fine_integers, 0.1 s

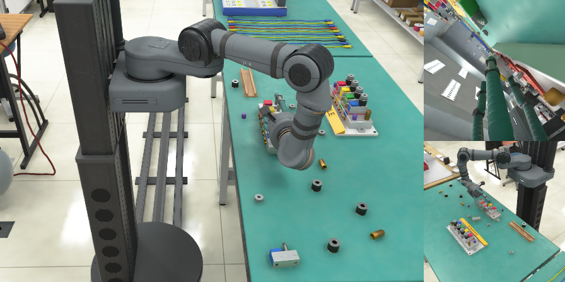R 441 49 75, 1 99 -15, -1 -15 -99, 67. Base. Camera 165 -1079 759, 5 81 -58, 100 -5 3
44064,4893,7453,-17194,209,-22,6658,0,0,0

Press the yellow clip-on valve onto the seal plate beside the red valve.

44064,4893,6853,-17222,207,-35,5728,1,11,0
